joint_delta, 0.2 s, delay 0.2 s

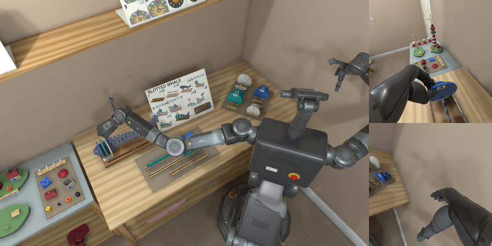R joints 116 39 -58 108 86 -115 65, 406 -156 457, 0 0 -100, 100 0 0, 96, tips 15 -12 123, 21 106 124, 4 106 125, -13 107 122, -28 104 102. L joints 111 125 -65 53 31 -76 71, -150 927 254, 22 37 -90, 83 -56 -2, 1, tips 15 -37 124, 24 -53 126, 6 -54 125, -10 -43 56, -22 -42 51. Torso joints 260. Base. Camera -738 172 1360, 56 26 -79, 37 -93 -4

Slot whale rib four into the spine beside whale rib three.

Rt500500500 L551521437521483523538499t503487496i498509497m499506498r500500500l500500500 B500500500
